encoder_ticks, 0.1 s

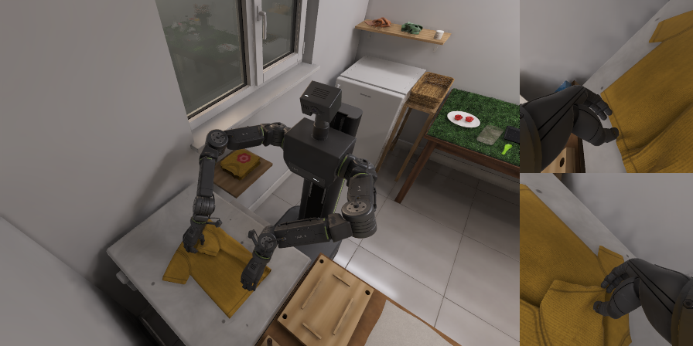R joints 106 29 -119 75 -97 50 -128, 667 -168 889, -7 0 -100, 100 1 -7, 24, tips 13 21 105, 17 58 105, 3 57 105, -11 58 102, -23 60 91. L joints 110 24 -121 86 74 -53 72, 637 90 907, 0 0 -100, -100 -1 0, 22, tips 13 -22 104, 18 -57 105, 4 -57 105, -11 -57 102, -23 -59 91. Torso joints 626. Base. Camera 876 364 1843, -52 -45 -72, -63 77 -3
3250,2383,693,2902,941,2618,591,24,13,21,105,17,58,105,3,57,105,-11,58,102,-23,60,91,3303,2316,675,3023,2886,1449,2873,22,13,-22,104,18,-57,105,4,-57,105,-11,-57,102,-23,-59,91,626,0,0,2048

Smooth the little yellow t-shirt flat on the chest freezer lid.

3254,2371,704,2863,944,2611,566,25,13,21,105,17,58,105,3,57,105,-11,58,102,-23,60,91,3303,2316,675,3023,2886,1448,2873,23,13,-22,104,18,-57,105,4,-57,105,-11,-57,102,-24,-58,92,626,0,0,2048
